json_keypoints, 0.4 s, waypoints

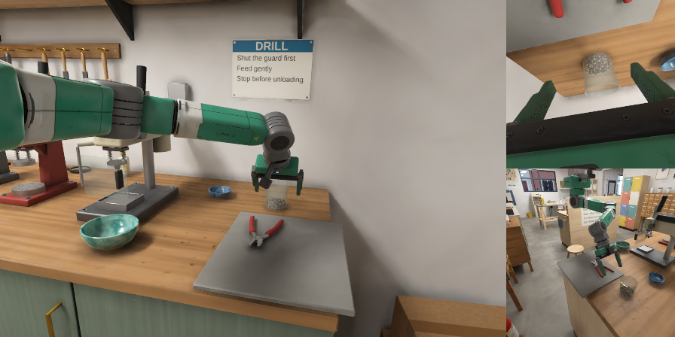R 687 -183 957, 57 3 -82, -5 100 0, 110. Camera -121 -289 1239, 94 21 -26, 22 -97 3
{"arm": {"points": [618.4, -187.4, 1055.5, 690.6, -248.4, 957.1, 684.0, -118.6, 957.6]}}

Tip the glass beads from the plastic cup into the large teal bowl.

{"arm": {"points": [648.2, -188.8, 1043.4, 740.8, -241.8, 958.3, 723.5, -113.0, 958.5]}}
